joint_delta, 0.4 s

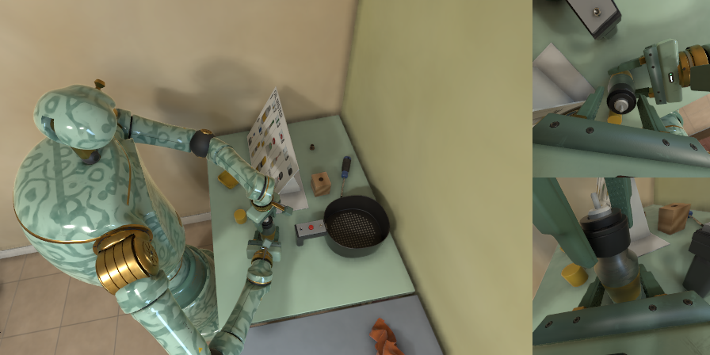R joints 14 49 -50 104 -57 15 -97, 417 -121 48, 50 81 -31, 85 -52 1, 55. L joints 66 -12 -74 72 97 -124 -125, 415 -127 125, 1 0 -100, -91 -42 0, 59. Torso joints 343. Base. Camera 276 -597 1071, 19 55 -82, 90 -42 -8

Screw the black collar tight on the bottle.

R500500500500500500500489 L524508467504513535985500
